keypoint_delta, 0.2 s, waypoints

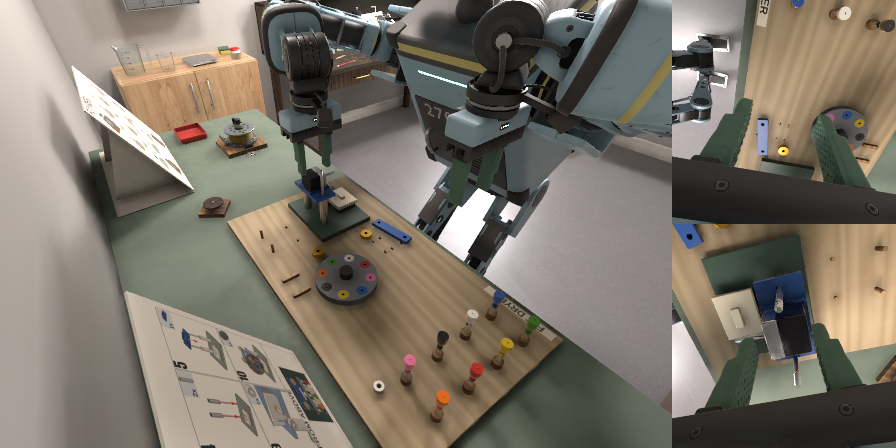R -56 362 631, 0 100 0, -83 0 -56, 47. L 193 296 431, 0 100 0, -83 0 -56, 54. Base. Camera 522, -2 64 77, 100 3 0

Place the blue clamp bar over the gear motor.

R521480490498501500498499500 L520500476500500497500500499 B500500500
